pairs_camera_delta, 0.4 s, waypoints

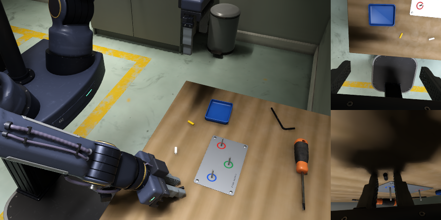R 27 181 720, 67 36 65, -33 -64 70, 24. L 77 -182 773, 0 74 67, -39 62 -68, 110. Camera 1453, 0 -74 -67

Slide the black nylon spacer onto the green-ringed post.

R: position x=+1 y=+0 z=-1 rotation rx=-0.4 ry=+0.0 rz=+0.0 grip=-24 | L: position x=+0 y=+0 z=+0 rotation rx=+0.0 ry=+0.0 rz=+0.0
